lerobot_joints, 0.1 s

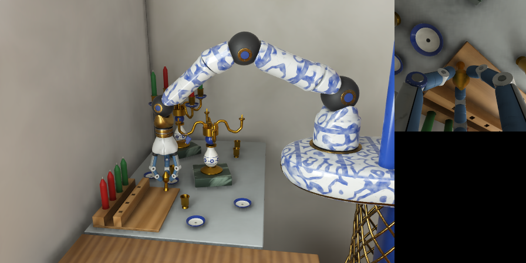R joints -20 58 -22 77 25 50 -111, 618 65 863, 1 1 -100, -21 98 0, 24, tips 0 -17 147, 16 10 147, -20 12 147. Torso joints 587. Base. Camera 258 1178 1395, 21 -93 -30, -98 -21 -3
{"j1.pos": -20.0, "j2.pos": 57.8, "j3.pos": -22.3, "j4.pos": 77.2, "j5.pos": 25.4, "j6.pos": 49.5, "j7.pos": -111.3, "grip.pos": 17, "thumb_x.pos": 0.0, "thumb_y.pos": -17.5, "thumb_z.pos": 146.7, "index_x.pos": 16.5, "index_y.pos": 9.9, "index_z.pos": 147.1, "middle_x.pos": -20.4, "middle_y.pos": 11.9, "middle_z.pos": 147.0, "t1.pos": 587.4, "forward.pos": 0.0, "left.pos": 0.0, "turn_left.pos": 0.0}

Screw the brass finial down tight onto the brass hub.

{"j1.pos": -20.0, "j2.pos": 57.8, "j3.pos": -22.3, "j4.pos": 77.2, "j5.pos": 25.4, "j6.pos": 49.5, "j7.pos": -111.3, "grip.pos": 5, "thumb_x.pos": 0.0, "thumb_y.pos": -11.5, "thumb_z.pos": 143.7, "index_x.pos": 7.2, "index_y.pos": 4.0, "index_z.pos": 142.0, "middle_x.pos": -8.8, "middle_y.pos": 4.8, "middle_z.pos": 142.0, "t1.pos": 587.4, "forward.pos": 0.0, "left.pos": 0.1, "turn_left.pos": 0.0}
